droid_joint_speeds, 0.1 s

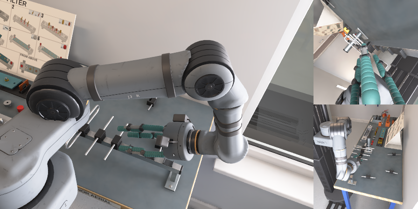R joints 5 64 66 96 -13 101 -113, 351 -104 971, -1 91 -41, -2 -41 -91, 50. Torso joints 837. Base. Camera -102 -303 1586, 70 19 -69, 37 -92 11

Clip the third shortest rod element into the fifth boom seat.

[-0.47, 0.20, -0.71, 0.16, 0.20, -0.02, 1.29, 0.61, -0.001, 0.000, 0.000, 0.00]
